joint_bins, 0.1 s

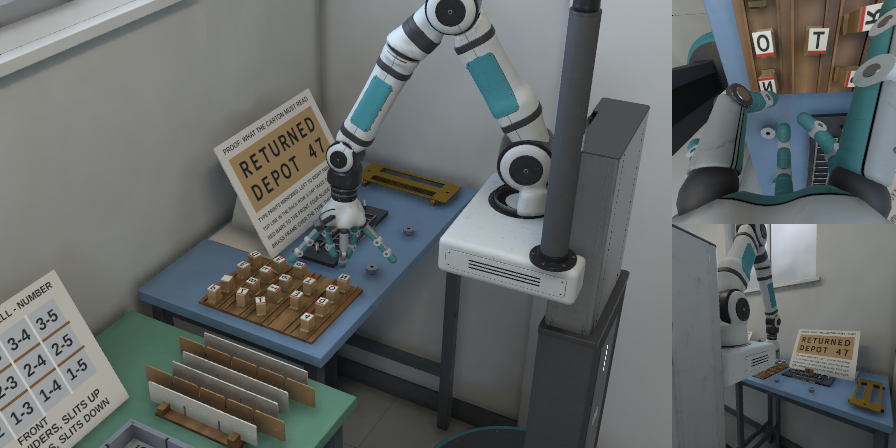R joints -15 22 131 13 26 62, 432 124 77, 0 10 -100, 51 -86 -9, 34, tips 0 -25 147, 113 -37 129, 15 20 147, -14 20 146, -113 -36 129. Torso joints 754. Base. Camera -392 1678 1220, 41 -76 -51, -88 -47 -1

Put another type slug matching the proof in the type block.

123 130 129 131 125 133 55 128 128 128 128 128 128 128 128 128 128 128 128 128 128 128 128 128 128 128
